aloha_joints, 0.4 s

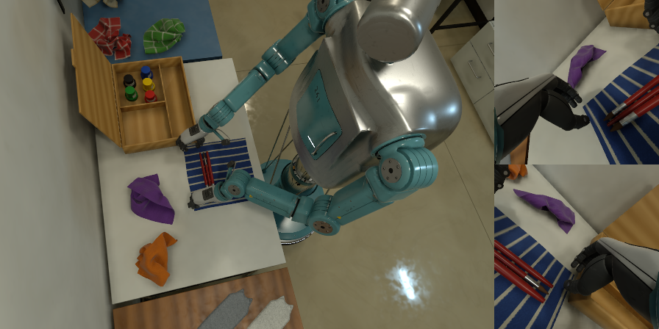R joints 16 15 -40 80 -5 -53 44, 460 -138 50, 0 0 -100, 100 1 0, 30, tips 15 24 124, 21 69 125, 4 69 125. L joints 17 7 -41 77 -11 -56 47, 459 82 54, 0 0 -100, -100 1 0, 30, tips 15 -24 125, 21 -69 125, 4 -69 126. Torso joints 451. Base. Camera 531 404 1275, -20 -33 -92, -96 23 12
[0.302, 0.126, -0.722, 1.344, -0.192, -0.980, 0.815, 0.31, 0.015, -0.024, 0.125, 0.021, -0.069, 0.125, 0.004, -0.069, 0.126, 0.276, 0.259, -0.691, 1.403, -0.092, -0.923, 0.774, 0.31, 0.015, 0.024, 0.124, 0.021, 0.069, 0.125, 0.004, 0.069, 0.125, 0.451, 0.000, 0.000, 0.000]

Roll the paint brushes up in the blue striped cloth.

[0.323, 0.089, -0.720, 1.254, -0.219, -0.937, 0.842, 0.32, 0.015, -0.024, 0.124, 0.021, -0.069, 0.125, 0.004, -0.069, 0.126, 0.280, 0.254, -0.690, 1.368, -0.096, -0.893, 0.777, 0.31, 0.015, 0.025, 0.124, 0.021, 0.069, 0.125, 0.004, 0.069, 0.125, 0.451, 0.000, 0.000, 0.000]
